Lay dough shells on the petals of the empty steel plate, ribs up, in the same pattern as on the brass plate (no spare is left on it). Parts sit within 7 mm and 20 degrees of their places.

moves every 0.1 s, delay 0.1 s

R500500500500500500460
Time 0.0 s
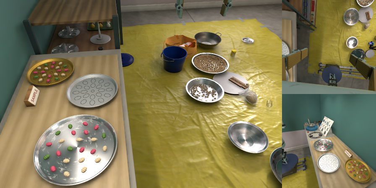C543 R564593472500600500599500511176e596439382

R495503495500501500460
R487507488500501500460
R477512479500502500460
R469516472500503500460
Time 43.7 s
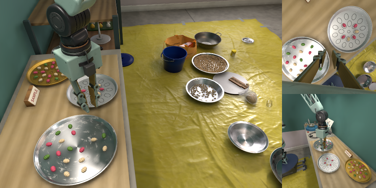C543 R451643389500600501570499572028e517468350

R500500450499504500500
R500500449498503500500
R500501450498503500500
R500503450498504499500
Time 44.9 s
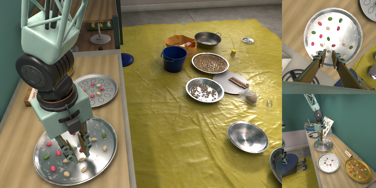C543 R451647342500600500578500563028e510463323

R500508500500501500500
R500516500500502500500
R499517500
R500511500
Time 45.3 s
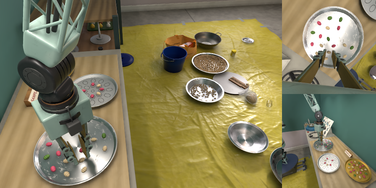C543 R450651342500600500578500562028e509465324

R500505500
R500503500
hold
hold
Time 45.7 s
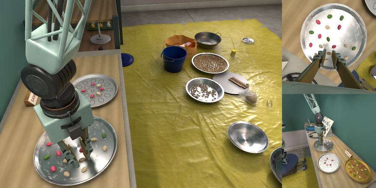C543 R450654342500600500579500562028e507467324

R501500500500500500492
hold
R500500500
hold
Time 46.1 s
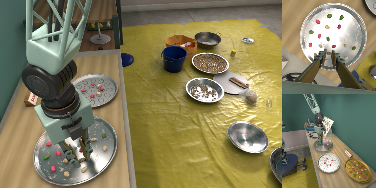C543 R451654342500600500579500562020e507467324

R500498500
R500491500
R500483501
R498479509500504500500
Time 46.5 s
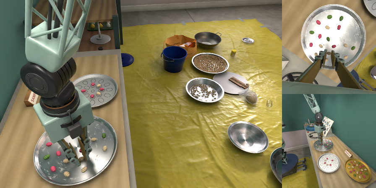C543 R450652342500600500579500562020e508466324

R497481519500508499500
R496486531500512499500
R494490538500515500500
R494495543500517500500
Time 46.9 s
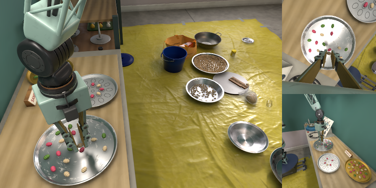C543 R449644352500600500586500550020e512462327

R493498544500518500500
R493500545500519500500
R493501545501518500500
R493501545502518501500
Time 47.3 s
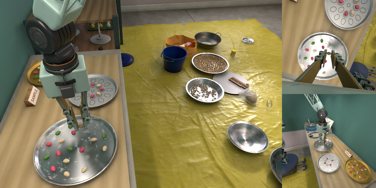C543 R446643371501600499597499525020e513466339

R494500544502518501500
R494500544501518501500
R493500545501518501500
R494500545502518500500
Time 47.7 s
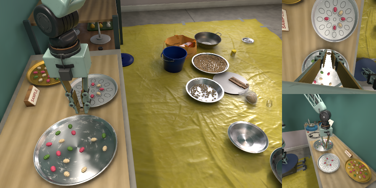C543 R444643390500600499600500497020e514472350

R494501544502518500500
R493501544502518501500
R493501544501518501500
R493501544501518501500
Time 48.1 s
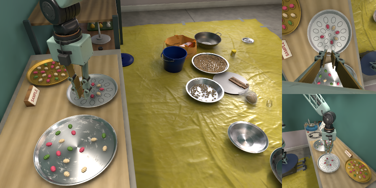C543 R441643410501600499595499470020e515480361

R493503544502518501500
R494505541502516501500
R494508536502514501500
R496510527502511501500
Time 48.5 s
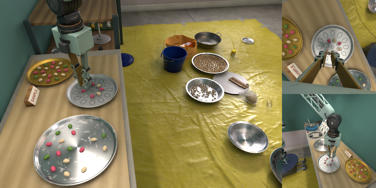C543 R438645430501600499583499444020e515492373

R497509516501507501500
R499505507
hold
hold
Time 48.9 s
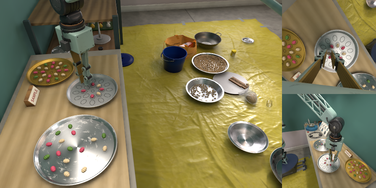C543 R437648435500600499579499439020e514496376

R499499500501500500500
hold
R500500499
hold
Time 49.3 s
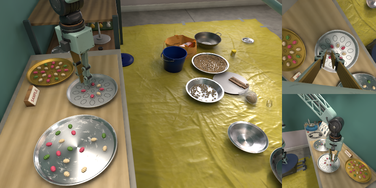C543 R437647435500600500579500439020e514496375

R500500500
hold
hold
hold
R500508500
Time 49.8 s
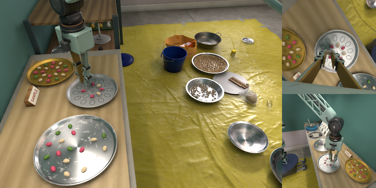C543 R437647434500600500579500439020e514496375

R500516500
R500517501
R500511501
R500505500
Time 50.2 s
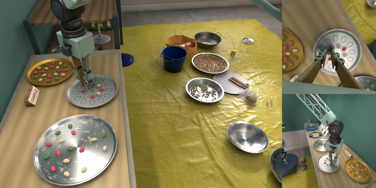C543 R437653435500600500579500439020e513500377

R500504500500500500508
hold
hold
hold
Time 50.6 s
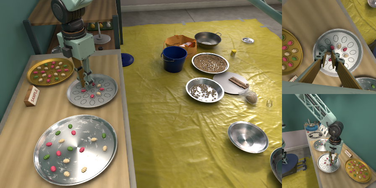C543 R437654435500600500579500439026e513500377

R500498500
R500491500
R500483498500499500500
R499480490500496500500
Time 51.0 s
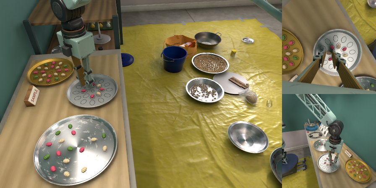C543 R437652435500600500580500439028e513499376

R497481480500492500500
R496485469500487500500
R496490462500483500500
R496494457500482499500
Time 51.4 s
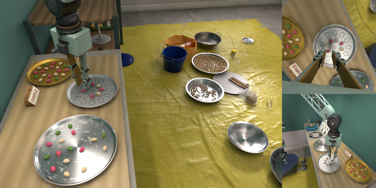C543 R436644422499600500589501455028e514488368

R495497455500481499500
R495499454499481499500
R495500455499481499500
R495499455499481499500
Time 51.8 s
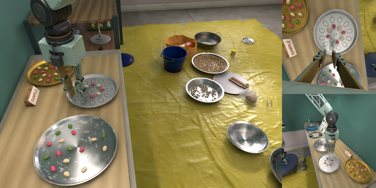C543 R434643405500600501598501479028e512483359

R495500455499481499500
R495500455499481500500
R495500455499481500500
R496500455498481499500
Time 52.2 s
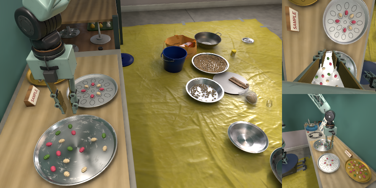C543 R432643385499600501600501508028e509478348

R495503456498481499500
R496505459499482499500
R496507463499484500500
R496509473499489500500
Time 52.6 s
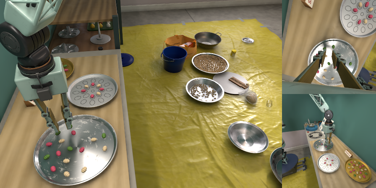C543 R430645367500600501593499536028e506475337

R499508484499493500500
R500505492
hold
hold
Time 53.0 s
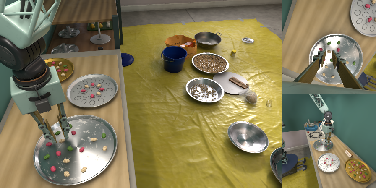C543 R429648360500600501590500544028e504475332

hold
R500508501
R500516501
R500517500
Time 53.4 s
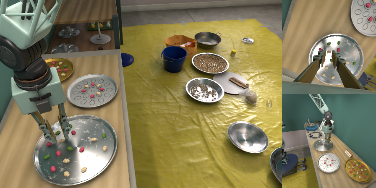C543 R429651361500600500590500544028e502478333

R500511499
R500505500
R500503500
hold
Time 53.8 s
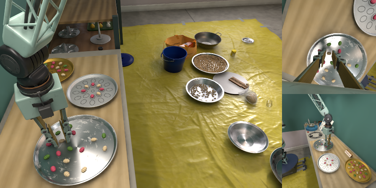C543 R429654361500600500590500544028e501480334

R500500500500500500492
hold
hold
hold
